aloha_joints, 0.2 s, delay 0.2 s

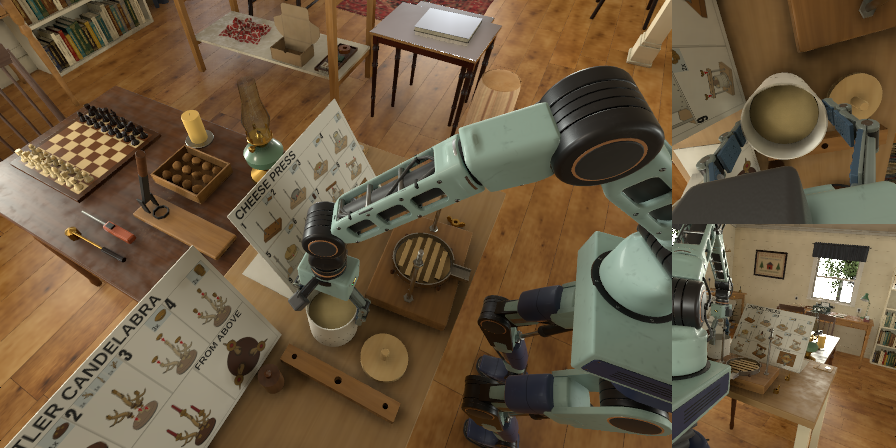R joints -27 44 -7 87 7 48 107, 552 212 89, 0 1 -100, -100 0 0, 112. Torso joints 346. Base. Camera 392 502 833, 26 -53 -80, -92 -39 -3
[-0.471, 0.773, -0.128, 1.524, 0.124, 0.845, 1.870, 0.81, 0.346, 0.000, 0.000, 0.000]

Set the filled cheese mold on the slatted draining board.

[-0.473, 0.622, -0.151, 1.519, 0.109, 0.997, 1.864, 0.73, 0.346, 0.000, 0.000, 0.000]
